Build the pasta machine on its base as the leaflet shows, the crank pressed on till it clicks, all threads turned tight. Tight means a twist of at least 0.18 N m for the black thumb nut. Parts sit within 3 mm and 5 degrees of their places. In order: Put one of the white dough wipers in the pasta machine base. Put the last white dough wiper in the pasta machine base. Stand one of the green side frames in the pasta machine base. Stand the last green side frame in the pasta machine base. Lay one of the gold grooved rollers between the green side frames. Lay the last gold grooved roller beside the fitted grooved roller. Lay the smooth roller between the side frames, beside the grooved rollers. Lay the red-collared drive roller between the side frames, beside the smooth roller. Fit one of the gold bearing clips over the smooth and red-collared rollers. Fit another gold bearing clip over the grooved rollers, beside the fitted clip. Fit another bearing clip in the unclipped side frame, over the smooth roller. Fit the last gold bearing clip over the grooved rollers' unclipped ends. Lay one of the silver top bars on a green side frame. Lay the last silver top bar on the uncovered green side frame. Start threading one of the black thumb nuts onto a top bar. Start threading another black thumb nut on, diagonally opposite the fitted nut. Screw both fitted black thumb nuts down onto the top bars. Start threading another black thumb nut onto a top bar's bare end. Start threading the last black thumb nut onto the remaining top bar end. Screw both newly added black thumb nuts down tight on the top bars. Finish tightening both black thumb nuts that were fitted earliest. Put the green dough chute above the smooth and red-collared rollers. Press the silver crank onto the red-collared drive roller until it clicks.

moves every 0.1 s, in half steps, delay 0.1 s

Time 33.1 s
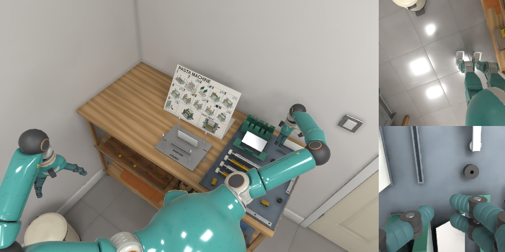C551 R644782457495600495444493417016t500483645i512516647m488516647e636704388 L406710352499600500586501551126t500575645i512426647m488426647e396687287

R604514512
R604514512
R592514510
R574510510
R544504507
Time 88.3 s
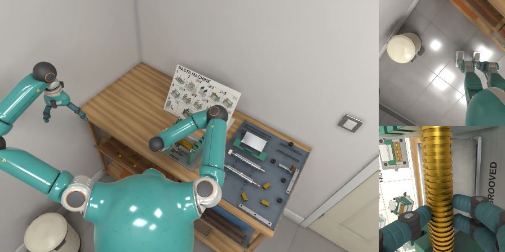C551 R504786453541570559462571441018t500482644i512517646m488517646e544710435 L389710423499600500600501504126t500575645i512426647m488426647e349688371

R500512500
hold
hold
hold
R500502500t500516493i500487495m500487495
Rt500501500i500499500m500499500
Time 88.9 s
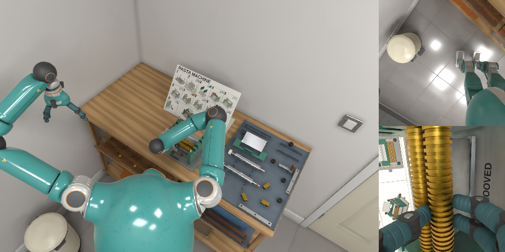C551 R504789453540570559462571441019t500482644i512517646m488517646e544712435 L389710423499600500600501504126t500575645i512426647m488426647e349688371

Rt500499500i500501500m500501500
Rt500498500i500503500m500503500
hold
hold
R498490497497500502500
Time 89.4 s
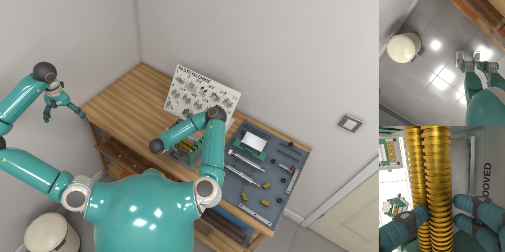C551 R504789453540570559462571441025t500478645i512520646m488520646e544712435 L389710423499600500600501504126t500575645i512426647m488426647e349688371

R493470488490500506500
R493454488482502513500i500501500m500502500
R497448495475502517500t500499500i500502500
R503438501477500516500
R509422504484498512500m500501500
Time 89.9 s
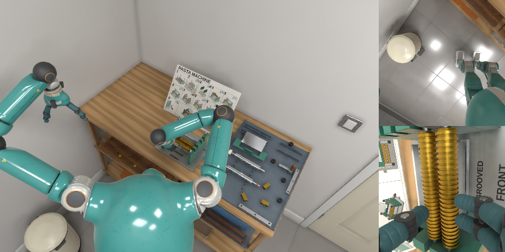C551 R503778451533583546454556431027t500478645i512522646m488522646e554705431 L389710423499600500600501504126t500575645i512426647m488426647e349688371

R532432504487498510500e565460461
R569464509488500507500
R597498512486500508500t500499500
R606518513487498510500
R605524511487498510500
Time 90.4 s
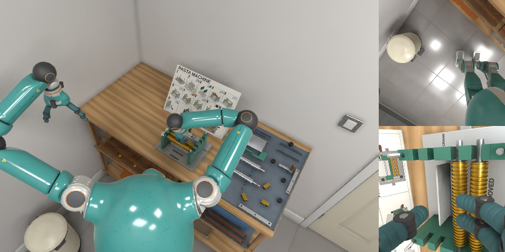C551 R521771453524590536451543424028t500477645i512522646m488522646e578703418 L389710423499600500600501504126t500575645i512426647m488426647e349688371

R603526510486498508500e589516426
R602526509486498508500
R602526506486498508500
R604530500484498509500
R605526498487498510500
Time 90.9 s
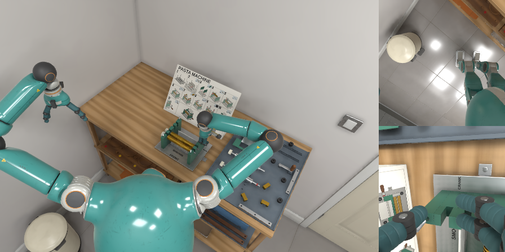C551 R548778454516596523449528418029t500476645i512522646m488522646e599708398 L389710423499600500600501504126t500575645i512426647m488426647e349687371

R603524494487498510500
R601526488486498508500
R600526482486498508500
R601526479486498508500
R599526476487498510500
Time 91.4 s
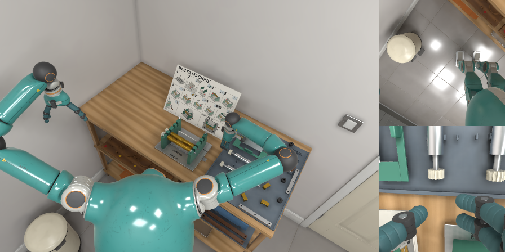C551 R573784451508599512449515415029t500476645i512522646m488522646e606710383 L389710423499600500600501504126t500575645i512426647m488426647e349687371

R600526473487498510500
R599526471486496508500
R598528469486496508500
R590526472486498508500
R577520477488498507500
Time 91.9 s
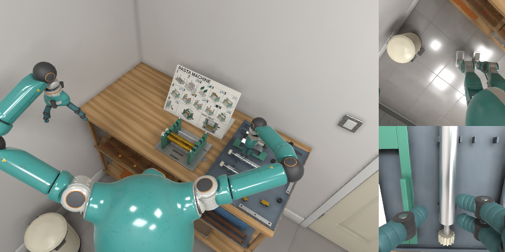C551 R599792443499600500450499413029t500476645i512522646m488522646e610711372 L389710423499600500600501504126t500575645i512426647m488426647e349687371

R555514483493498504500
R526506492
hold
hold
hold
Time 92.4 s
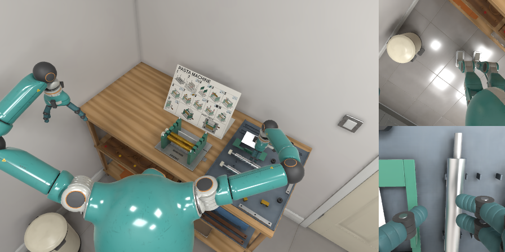C551 R608794440496600496451494413029t500476645i512522646m488522646e610712371 L389710423499600500600501504126t500575645i512426647m488426647e349687371

R481500499497504499500
R463500500496508500500
R456500500497510502500
R460500498497510502500
R476500498
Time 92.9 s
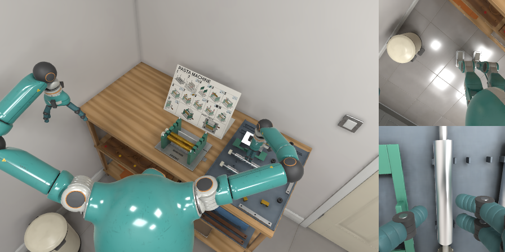C551 R600794440495600493445492417029t500476645i512522646m488522646e610712373 L389710423499600500600501504126t500575645i512426647m488426647e349687371

R491500501
hold
hold
R500516500498500501500
R500534500497500502500
R500542500
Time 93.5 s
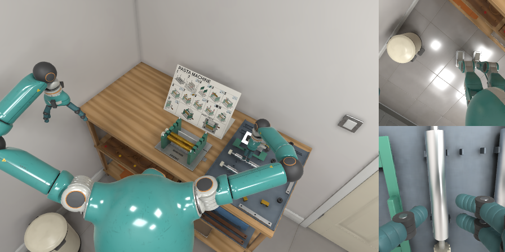C551 R599796440495600492445490417029t500476645i512522646m488522646e610713375 L389710423499600500600501504126t500575645i512426647m488426647e349687371

R500540500
R500534500
R502524499
R500514500
hold
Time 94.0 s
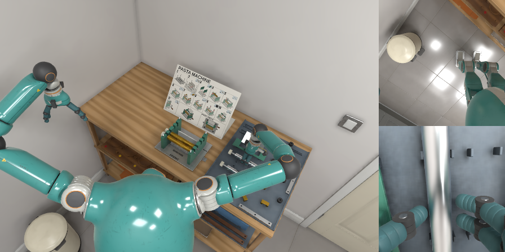C551 R599805439494599491445489417029t500476645i512522646m488522646e610715377 L389710423499600500600501504126t500575645i512426647m488426647e349687371

hold
hold
Rt500503500i500496500m500495500
hold
Rt500503500
Rt500503500i500496500m500495500
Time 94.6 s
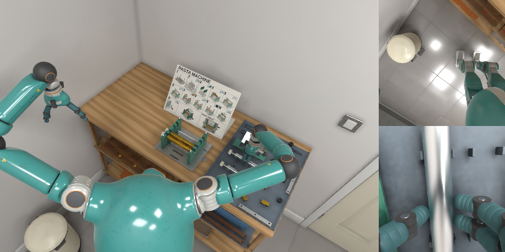C551 R599805440494599491445489417023t500479645i512519646m488519647e610715377 L389710423499600500600501504126t500575645i512426647m488426647e349687371

Rt500499501m500501500
Ri500501500m500499500
Rt500512495i500492497m500491496
Rt500525488i500483493m500481492
Rt500532482i500476489m500475488
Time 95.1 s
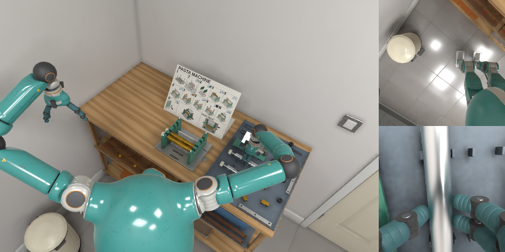C551 R599805440494599491445490417020t500480645i512517646m488517646e610715377 L389710423499600500600501504126t500575645i512426647m488426647e349687371

Rt500530484
R500484500m500475489
R500456500
R496424500
R487404501498500501500
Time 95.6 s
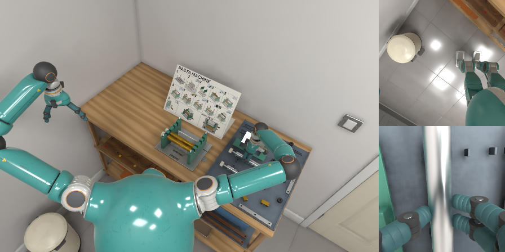C551 R599797440494599491445490417018t500482644i512517646m488516646e610713375 L389710423499600500600501504126t500575645i512426647m488426647e349687371

R469402502497500502500
R449414504495500503500
R428432507493500504500
R410452508493500504500
R402470510493500504500
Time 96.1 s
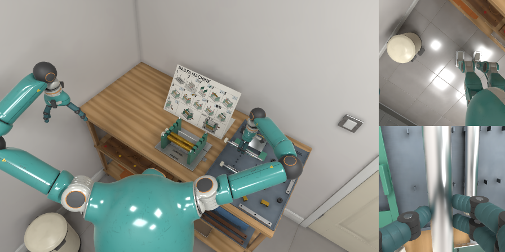C551 R586777441492599488445485418018t500482644i512517646m488516646e609710375 L389710423499600500600501504126t500575645i512426647m488426647e349687371

R398486510492500507500e482498549
R396492516492500507500e477498561
R397492522491500505500e473498566
R398494526490500506500
R402494533492500507500
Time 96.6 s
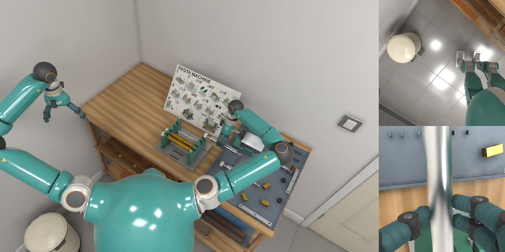C551 R558774444488597480446477419018t500482644i512517646m488516646e604710390 L389710423499600500600501504126t500575645i512426647m488426647e349687371

R403492539492500507500
R406492545492502507500
R408492548491502505500
R411494553493500504500
R410494556494500506500
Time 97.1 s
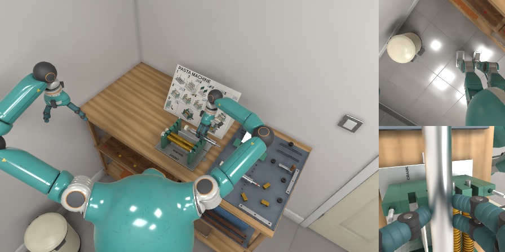C551 R531772457483594472447467422018t500482644i512517646m488516646e587713415 L389710423499600500600501504126t500575645i512426647m488426647e349687371

R413496557494500506500
R429508545493500504500
R453530531
R478536515
R494520506501500502500
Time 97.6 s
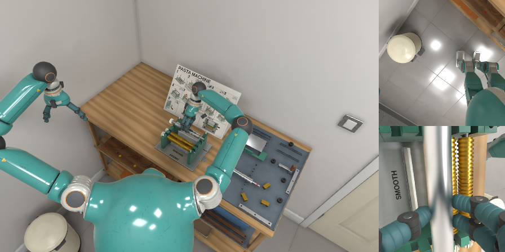C551 R515776467480592468448462423018t500482644i512517646m488516646e572717426 L389710423499600500600501504126t500575645i512426647m488426647e349687371

R500504500
hold
hold
hold
R500508500
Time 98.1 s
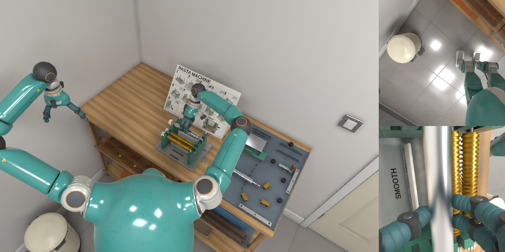C551 R514778468479592468448462423018t500482644i512517646m488516646e571718427 L389710423499600500600501504126t500575645i512426647m488426647e349687371

R498518501501500502500e500502500
R498526501
R500524500
R500528500
R500530500
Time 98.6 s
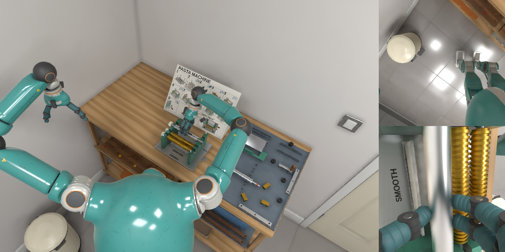C551 R514783468479592468449462423018t500482644i512517646m488516646e572720427 L389710423499600500600501504126t500575645i512426647m488426647e349687371

R500528500
R500520500
R500508500
R500502500t500528486i500476489
hold
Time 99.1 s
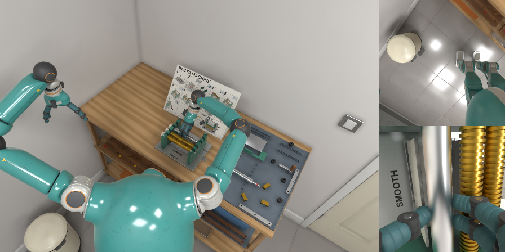C551 R514789468479592468449462423018t500482644i512516646m488516646e571723428 L389710423499600500600501504126t500575645i512426647m488426647e349687371

hold
R500502500t500515494i500487495m500487495
Rt500501500i500499500m500499500
Rt500499500i500501500m500501500
Rt500498500i500502500m500502500
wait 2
R502488503
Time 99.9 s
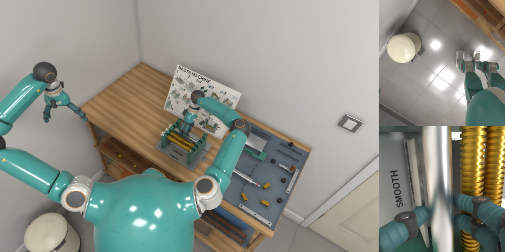C551 R514789468479592468449462423024t500479644i512519646m488519646e571723428 L389710423499600500600501504126t500575645i512426647m488426647e349687371

R508466509
R509438511507500496500i500501500m500501500
R504414507515500489500i500502500m500503500
R513420486518500487500t500499501i500503500
R536452454513500490500t500498501
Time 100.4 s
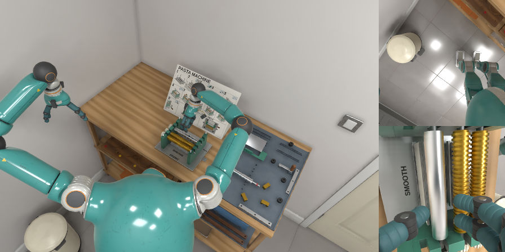C551 R516773469484596477447472420026t500478644i512521646m488521646e573714425 L389710423499600500600501504126t500575645i512426647m488426647e349687371

R557492431506500494500
R567518420505500497500
R571530418505500497500
R572532420505500497500
R574532423506500494500
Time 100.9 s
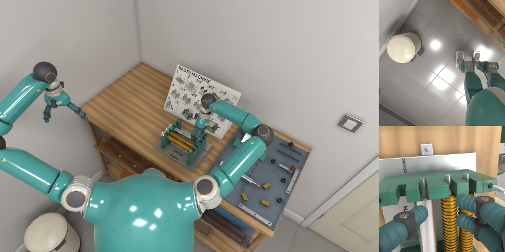C551 R532775451488598482446479419028t500477645i512522646m488522646e590711411 L389710423499600500600501504126t500575645i512426647m488426647e349687371

R580532427506500494500
R586534432504500495500
R590532439505500497500
R594532446506500494500
R597532452506500494500
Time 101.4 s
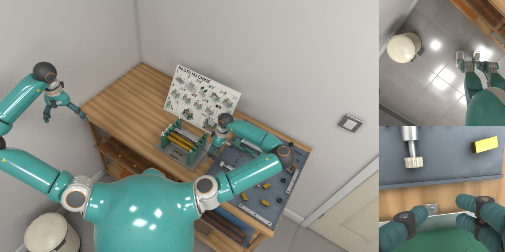C551 R557785431493599489445487418028t500477645i512522646m488522646e607711381 L389710423499600500600501504126t500575645i512426647m488426647e349687371

R598532458504498495500
R599532460505498497500
R594530462507500496500
R582524469506500494500
R559516478e501498458
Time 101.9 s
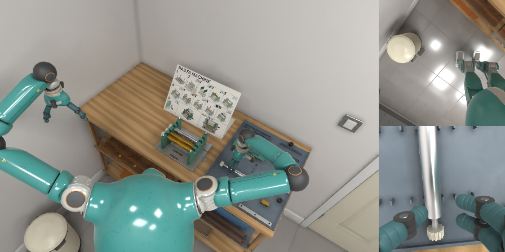C551 R580792421495600494445492417028t500477645i512522646m488522646e610708362 L389710423499600500600501504126t500575645i512426647m488426647e349687371

R526508490
hold
hold
hold
R500516500
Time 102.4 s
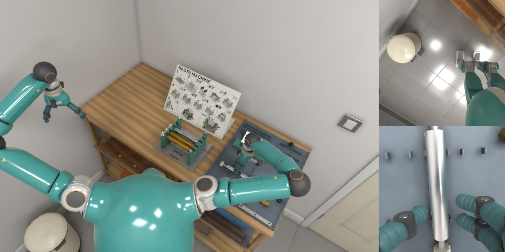C551 R585794420497600495445494417028t500477645i512522646m488522646e610708357 L389710423499600500600501504126t500575645i512426647m488426647e349687371

R503534501
R501540502
R501538502
R500532500
R499526498
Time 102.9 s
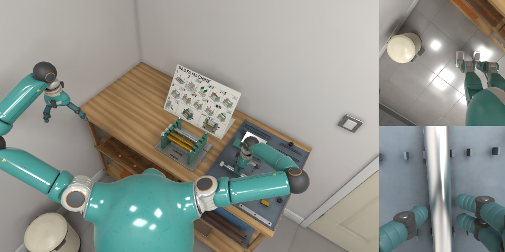C551 R586803420497600494445493417028t500477645i512522646m488522646e611709360 L389710423499600500600501504126t500575645i512426647m488426647e349687371

R500514500
hold
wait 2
Rt500504500i500496500m500495500
hold
Rt500504500
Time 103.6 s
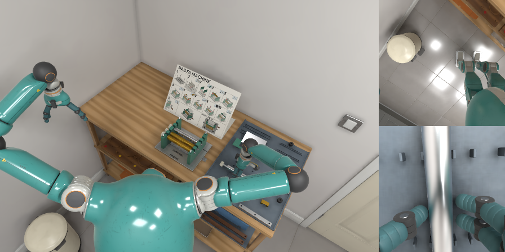C551 R586805419497600494445494417025t500478645i512521646m488520646e611710362 L389710423499600500600501504126t500575645i512426647m488426647e349687371

Rt500499500i500496500m500499500
Rm500501500
Rt500506498i500497499m500495499
Rt500520492i500489496m500486495
Rt500531485i500480491m500477490
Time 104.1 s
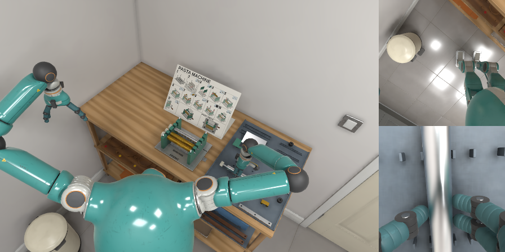C551 R586805419497600494445494417023t500479645i512518646m488518647e611710362 L389710423499600500600501504126t500575645i512426647m488426647e349687371

R500482500t500532483i500477489m500475488
R500450500i500476489m500474488
R493420504i500475489
R483400507497502502500
R465398515493500504500
